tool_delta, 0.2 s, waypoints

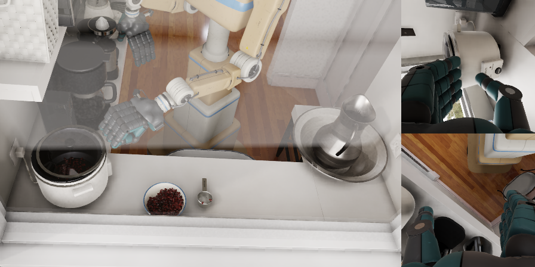R -182 1123 1434, 0 100 0, 69 0 -72, 156, tips 0 -96 181, 43 93 184, 14 93 184, -14 93 184, -43 93 184. L -167 1004 804, -76 38 -52, 31 93 21, 31, tips 0 30 181, 43 -26 184, 14 -26 184, -14 -26 184, -43 -26 184. Camera 1166, 9 76 64, 99 -12 0

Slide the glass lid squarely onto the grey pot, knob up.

R500500500500500500500 L501505504496501500500t500499500i500500500m500500500r500500500l500501500
